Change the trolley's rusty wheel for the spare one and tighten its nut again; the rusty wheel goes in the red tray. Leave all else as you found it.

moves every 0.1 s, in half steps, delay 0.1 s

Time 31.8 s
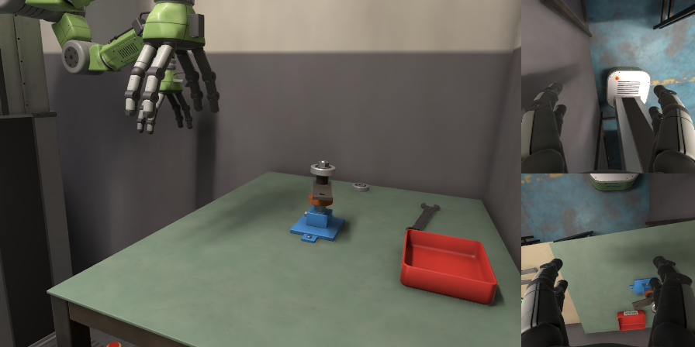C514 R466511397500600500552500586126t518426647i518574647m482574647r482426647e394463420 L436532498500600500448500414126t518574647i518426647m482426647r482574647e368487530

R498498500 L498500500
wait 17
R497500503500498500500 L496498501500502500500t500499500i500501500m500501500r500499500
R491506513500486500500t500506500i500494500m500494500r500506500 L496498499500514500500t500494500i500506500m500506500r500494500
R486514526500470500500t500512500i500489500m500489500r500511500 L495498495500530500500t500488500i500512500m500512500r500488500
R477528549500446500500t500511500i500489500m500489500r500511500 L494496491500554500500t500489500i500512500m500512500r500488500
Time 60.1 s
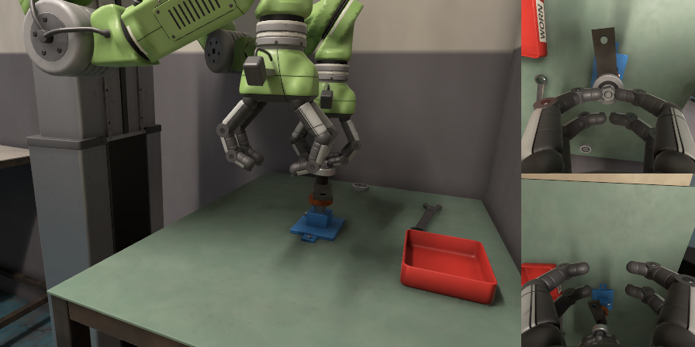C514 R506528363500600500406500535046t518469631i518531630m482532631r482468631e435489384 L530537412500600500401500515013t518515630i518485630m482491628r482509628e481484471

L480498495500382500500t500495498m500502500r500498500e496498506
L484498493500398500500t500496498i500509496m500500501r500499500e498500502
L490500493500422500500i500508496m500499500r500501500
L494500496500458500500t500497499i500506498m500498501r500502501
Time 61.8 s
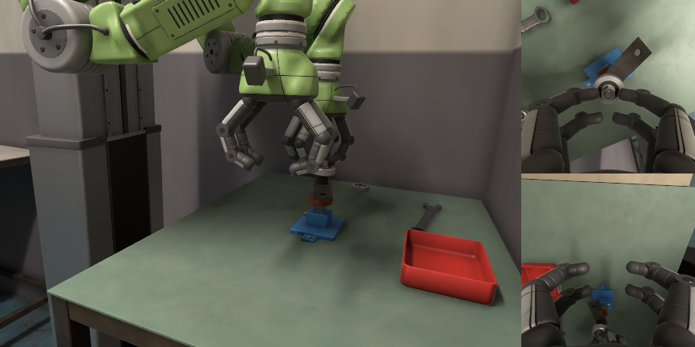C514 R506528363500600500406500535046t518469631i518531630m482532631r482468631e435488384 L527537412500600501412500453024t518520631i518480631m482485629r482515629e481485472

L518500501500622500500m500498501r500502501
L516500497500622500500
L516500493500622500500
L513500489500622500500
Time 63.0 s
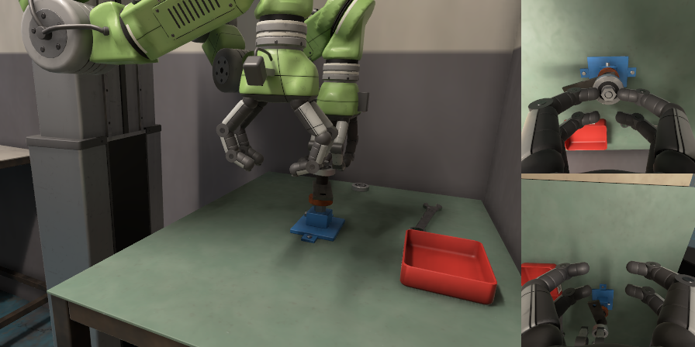C514 R506528363500600500406500535046t518469631i518531630m482532631r482468631e435488384 L533537405500600500554500584022t518519631i518481631m482481630r482519630e487495463

L482498493500622500500e496500502
L482500497500622500500e494498506
L480500501500620502500e492502508
L480498505500622502500e491500510
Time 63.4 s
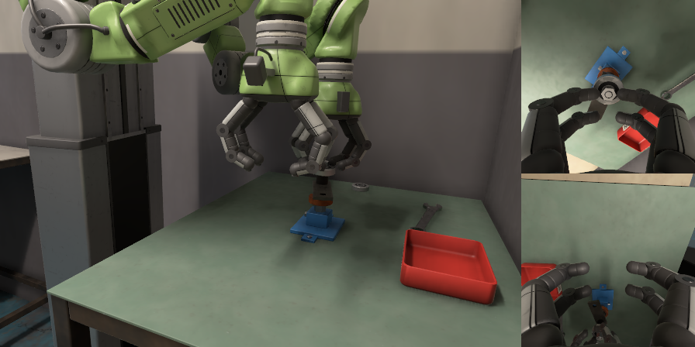C514 R506528363500600500406500534046t518469631i518531630m482532631r482468631e434488384 L530537403500600500599500512022t518519631i518481631m482481630r482519630e487496463

L482500507500622500500e489500513
L485500511498622500500e489498515
L487500513500618500500e489500515
L489498513500600500500e491500512
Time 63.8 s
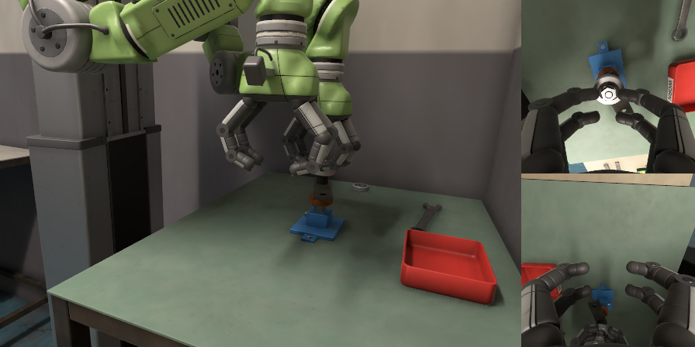C514 R506528363500600500406500534046t518469631i518531630m482532631r482468631e434488384 L526537405500600500572500431022t518519631i518481631m482481630r482519630e485496466

L493500512500576500500e493504510
L498500508500542500500
hold
hold
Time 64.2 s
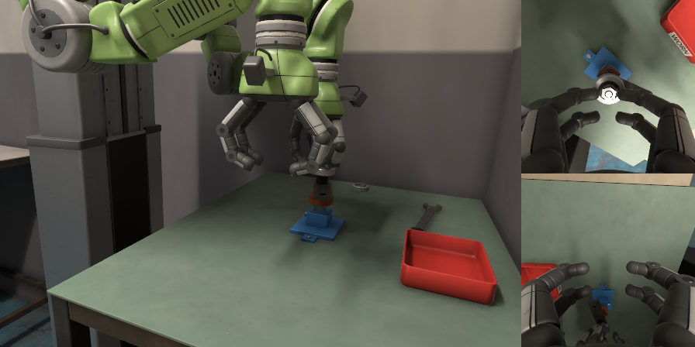C514 R506528363501600500406500535046t518469631i518531630m482532631r482468631e434488384 L525537407500600500525500403022t518519631i518481631m482481630r482519630e483496468

hold
hold
L498498500500498500500t500495500i500505500m500505500r500495500
L498498500500494500500
L500500498500478500500t500495500i500505500m500505500
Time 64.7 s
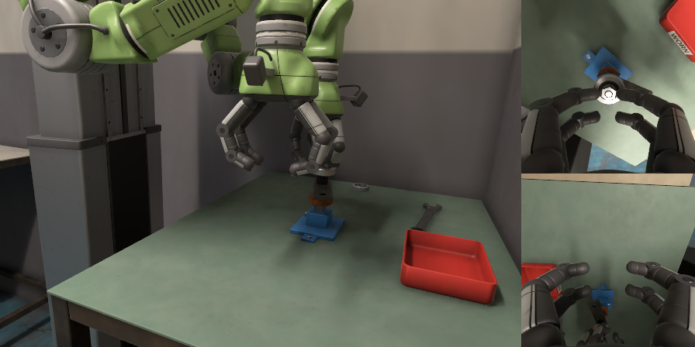C514 R506528363500600500406500535046t518469631i518531630m482532631r482468631e434488384 L525536407500600500525500403018t518517631i518483631m482483631r482517630e483496468

L502500496500456500500t500500499i500502499m500502499r500498499
L504500492500424500500t500493495i500512493m500511494r500489494
L509500488500396500500t500487490i500521486m500519487r500481487
L513500489500382500500t500485490i500522485m500519487r500481487
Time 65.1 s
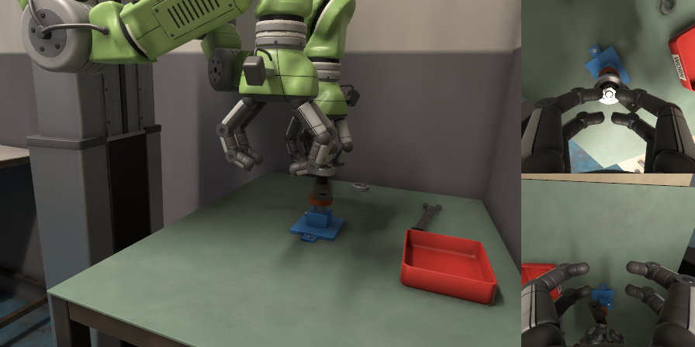C514 R506528363500600500406500535046t518469631i518531630m482532631r482468631e434488384 L526537405500600500570500428013t518515630i518486630m482494626r482506626e484493466

L515498491498380500500t500484491i500522487m500513493r500487493
L516498495498378500500t500486493i500519490m500510496r500490496
L518498499500378500500t500489494i500516492m500507497r500493498
L516500505500380500500t500491495i500513494m500504498r500496499
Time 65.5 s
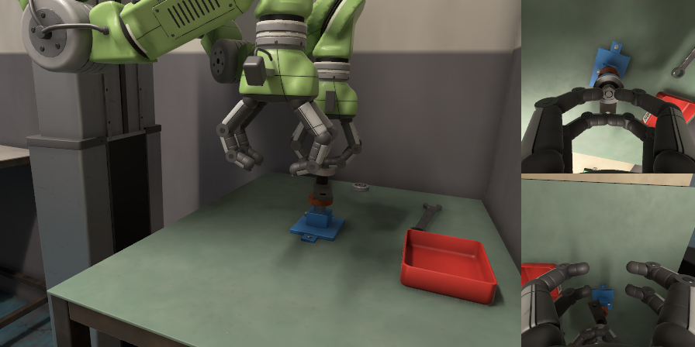C514 R506528363500600500406500535046t518469631i518531630m482532631r482468631e434488384 L529536403499600499600500496012t519514631i518486630m482494627r482506626e485490465

L516500509500380498500t500493496i500510495m500501499r500499500
L513500513500380500500t500495497i500507497m500499501r500502501
L511500515500380500500t500496498i500506498m500498501r500503502e500490504
L507500516500378500500t500497498i500504498m500497501r500504501
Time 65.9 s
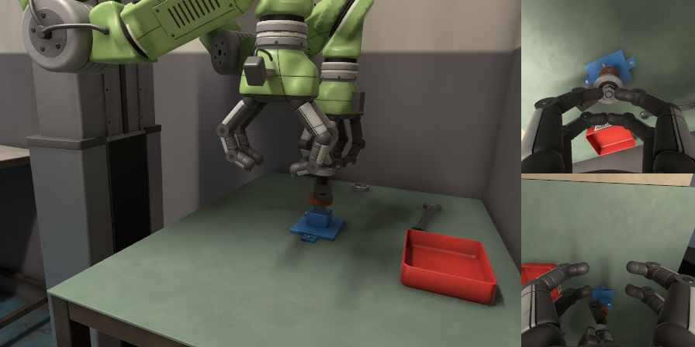C514 R506528363500600500406500535046t518469631i518531630m482532631r482468631e434488384 L533536405500600500558500581013t519515631i518486631m482493628r482507628e486485465

L505500518500378500500m500497502r500503502e495494510
L501500520500380500500t500498499i500503499m500497502r500503502e493496512
L497500520500380498500i500503499r500502501e491502512
L491500518500378500500t500497499i500504499m500499500r500501500e489502513
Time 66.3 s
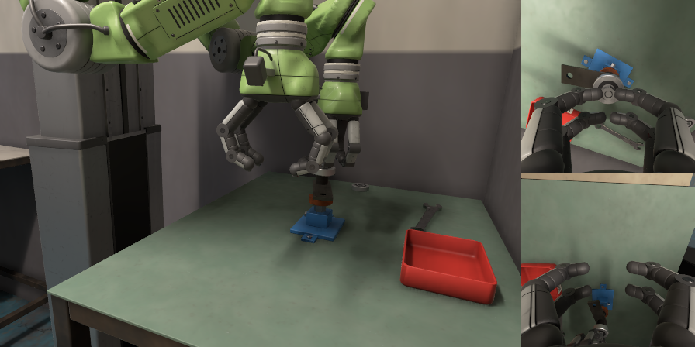C514 R506528363500600500406500535046t518469631i518531630m482532631r482468631e434488384 L534536409500600500475500597014t519515631i518485631m482490630r482511630e484484467

L489500517500378500500i500504498e489502513
L485500513500378500500i500505498m500501499r500498499e489502511
L483500511502380500500t500496498i500507497m500502499e489502511
L482500507500380500500t500495498m500503499r500497499e491502512
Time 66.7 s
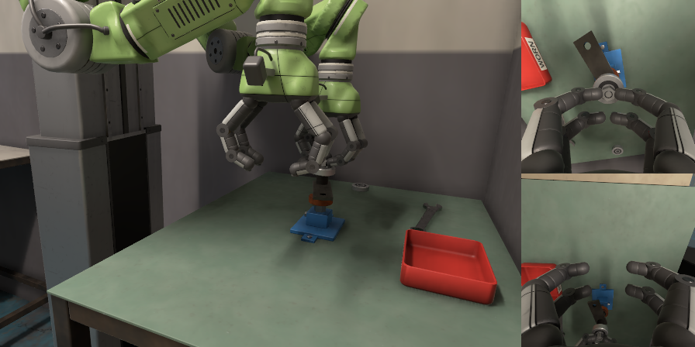C514 R506528363500600500406500535046t518469631i518531630m482532631r482468631e434488384 L532536412500600500415500552013t519515631i518485631m482490629r482510629e483484470

L480500503500378500500m500503499r500498499e491502510
L480500499500378500500e494500508
L482500495500382500500t500496498m500500499e496498504
L486500493500400500500t500497498i500506497m500498500r500501500e498500502
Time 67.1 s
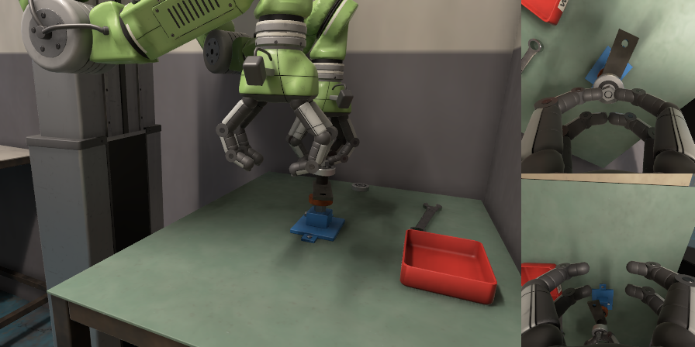C514 R506528363500600500406500535046t518469631i518531630m482532631r482468631e434488384 L528536412500600500405500468013t519514631i518486631m482492628r482508628e481484472

L490500495500424500500t500498499i500505498m500497501r500502501e500502500
L494500498500458500500i500504498r500503501e500502498
Lr500502501
Lt500497499i500505498m500501500r500501500
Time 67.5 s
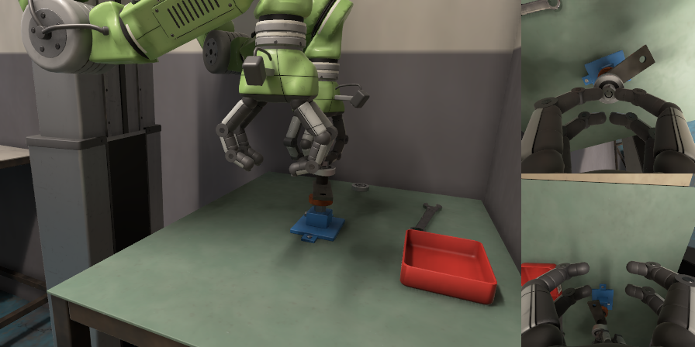C514 R506528363500600500406500535046t518469631i518531630m482532631r482468631e434488384 L526536411500600500429500430013t519515631i518486631m482490629r482510629e480484472

Lt500496498i500506497r500499499
Lt500497499i500505498
Lt500499499i500502499m500499500r500499500
Lt500501500i500499500r500501501
L500500500500504500500t500502500i500498500m500497500r500502501
L500498502500510500500t500502500i500498500m500497500r500503500
L502498504500528500500t500503500i500497500m500496500r500504500
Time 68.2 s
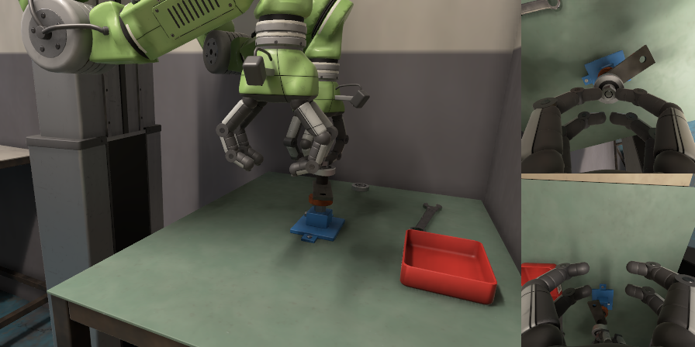C514 R506528363500600500406500535046t518469631i518531630m482532631r482468631e434488384 L526536411500600500428500430016t519516631i518484631m482490629r482510629e480485472

L506500504500550500500t500504500i500496500m500495500r500505500
L510500505500578500500t500502500i500498500m500495501r500506501
L514500505500600500500m500495502
Re500498500 L518498503500612500500e509524488
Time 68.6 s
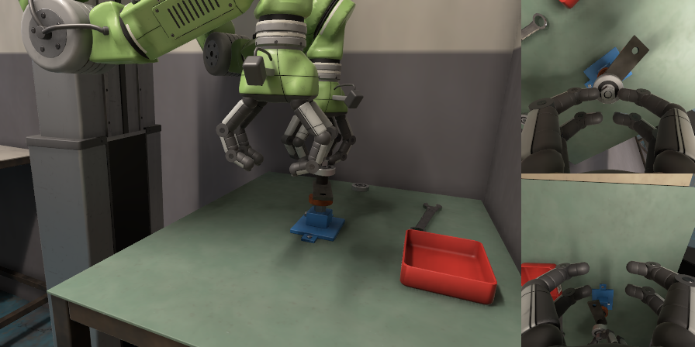C514 R506528363500600500406500535046t518469631i518531630m482532631r482468631e434488384 L527536412500600500409500459023t519520631i518481631m482485629r482516629e481486472

L518498501500614500500r500502501
L516500497500616500500
L514500493500616500500
L513500491500616500500
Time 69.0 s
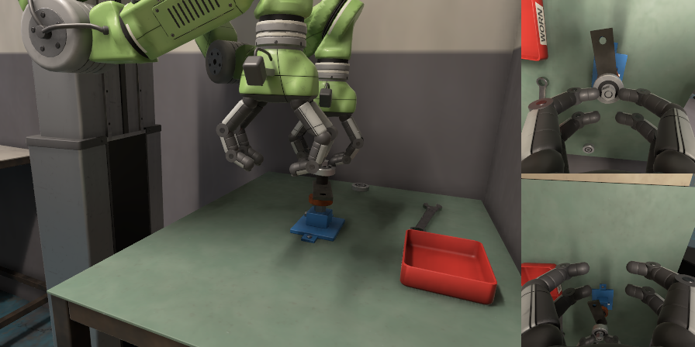C514 R506528363500600500406500534046t518469631i518531630m482532631r482468631e434487384 L531536412500600500413500548023t519520631i518481631m482481631r482519630e483491469

L511498489500614500500
L507500486500614500500
L503500484500614500500
L501500482500616498500
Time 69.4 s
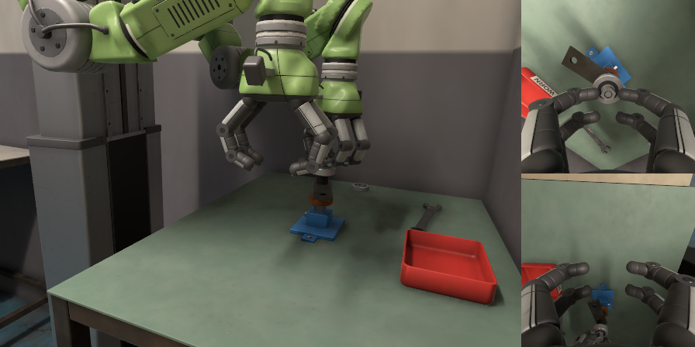C514 R506528363500600500406500535046t518469631i518531630m482532631r482468631e434487384 L533536409500600500467500594023t519519631i518481631m482481631r482519630e486493466

L497498482500614500500
L493498486500614500500e504498492
L489500487500614500500e500496496
L487500489500614500500e498498498
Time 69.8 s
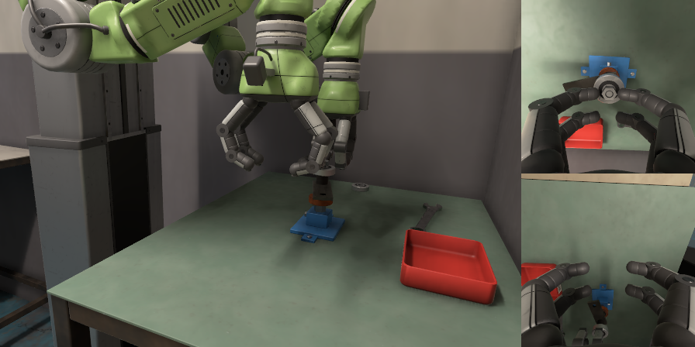C514 R506528363500600500406500535046t518469631i518531630m482532631r482468631e434487384 L533536405500600500556500583023t519519631i518481631m482481631r482519630e487495463

L484500491500616500500e498500498
L482498493498616500500e496498502
L482500497498614500500e494502504
L482498503500614500500e494502506
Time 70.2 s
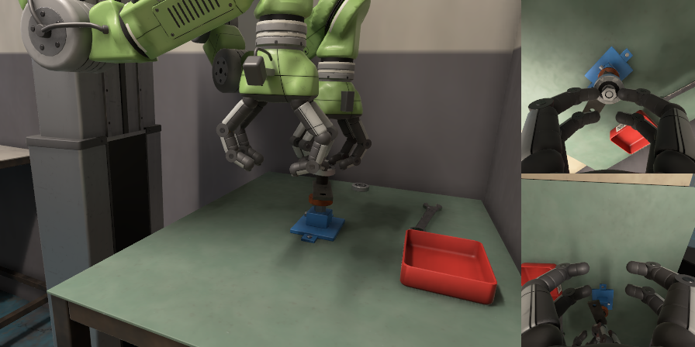C514 R506528363500600500406500535046t518469631i518531630m482532631r482468631e434487384 L530536403500600500597500524023t519519631i518481631m482481631r482519630e487495463

L482500507500614500500e491500510
L481500509500616500500e491500512
L485500511500616500500e491500512
L487500513500614500500e491500514
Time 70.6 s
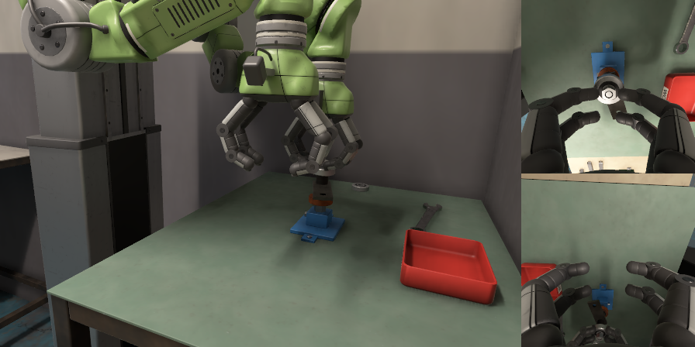C514 R506528363500600500406500535046t518469631i518531630m482532631r482468631e434487384 L526536404500600500577500436023t519519631i518481631m482481631r482519630e485495466

L491498516500612500500
L493498514500594500500
L497500512500570500500
L498500506500540500500
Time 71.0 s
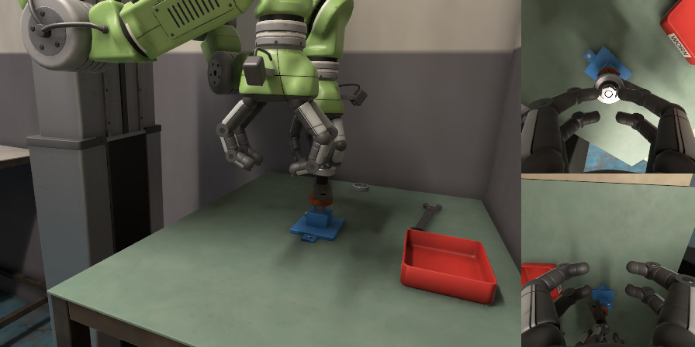C514 R506528363500600500406500535046t518469631i518531630m482532631r482468631e434487384 L525536407500600500521500402023t519519631i518481631m482481631r482519630e483496468

L500500504
hold
hold
hold
